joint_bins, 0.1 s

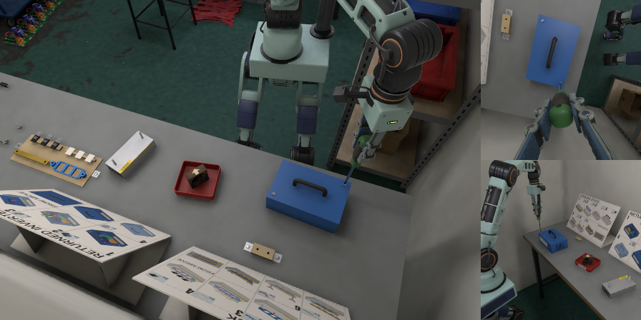R joints -4 30 32 74 -15 80 -71, 522 230 250, 0 1 -100, -96 -28 0, 30. Torso joints 280. Base. Camera 976 63 875, -52 -14 -84, -18 98 -5

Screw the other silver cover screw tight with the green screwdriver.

133 130 136 128 123 129 87 0 128 128 128 128
